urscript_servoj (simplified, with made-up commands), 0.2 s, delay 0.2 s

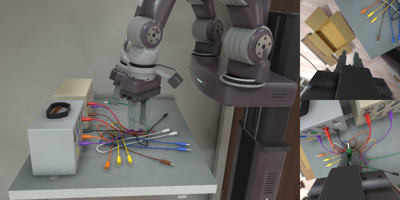R joints -27 25 34 101 -65 12 97, 440 -42 166, 31 -5 -95, -13 -99 1, 12. L joints 23 22 11 120 6 26 -75, 372 309 235, 4 -4 -100, -72 -70 0, 25. Torso joints 859. Base. Camera 416 929 524, -11 -93 -34, -99 10 4
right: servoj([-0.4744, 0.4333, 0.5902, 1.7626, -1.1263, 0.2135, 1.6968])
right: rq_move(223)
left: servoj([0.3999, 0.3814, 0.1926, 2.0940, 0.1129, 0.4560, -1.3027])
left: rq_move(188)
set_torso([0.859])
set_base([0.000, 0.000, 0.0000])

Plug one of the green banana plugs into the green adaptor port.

right: servoj([-0.5774, 0.7855, 0.2227, 1.6823, -0.7811, 0.2548, 1.3231])
right: rq_move(255)
left: servoj([0.4010, 0.3801, 0.1928, 2.0955, 0.1149, 0.4560, -1.3056])
set_base([0.000, 0.000, -0.0001])
